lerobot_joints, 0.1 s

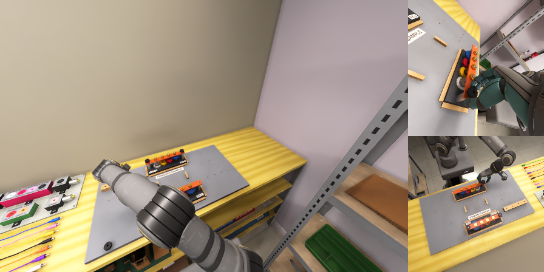R joints -53 34 -24 79 -11 101 141, 410 170 96, -2 -4 -100, -35 -94 4, 29, tips 13 18 105, 20 60 105, 5 61 105. Torso joints 507. Base. Camera 20 122 624, 76 -35 -55, -42 -91 0
{"j1.pos": -52.8, "j2.pos": 33.8, "j3.pos": -23.5, "j4.pos": 78.6, "j5.pos": -11.3, "j6.pos": 100.9, "j7.pos": 140.7, "grip.pos": 36, "thumb_x.pos": 12.7, "thumb_y.pos": 18.4, "thumb_z.pos": 104.6, "index_x.pos": 19.9, "index_y.pos": 60.1, "index_z.pos": 105.4, "middle_x.pos": 5.3, "middle_y.pos": 60.5, "middle_z.pos": 105.3, "t1.pos": 507.3, "forward.pos": 0.0, "left.pos": 0.0, "turn_left.pos": 0.0}

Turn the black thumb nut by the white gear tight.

{"j1.pos": -58.8, "j2.pos": 20.2, "j3.pos": -20.2, "j4.pos": 97.4, "j5.pos": -29.2, "j6.pos": 81.6, "j7.pos": 121.4, "grip.pos": 36, "thumb_x.pos": 12.8, "thumb_y.pos": 18.6, "thumb_z.pos": 104.6, "index_x.pos": 19.9, "index_y.pos": 60.1, "index_z.pos": 105.4, "middle_x.pos": 5.4, "middle_y.pos": 60.4, "middle_z.pos": 105.4, "t1.pos": 507.3, "forward.pos": 0.0, "left.pos": 0.0, "turn_left.pos": 0.0}
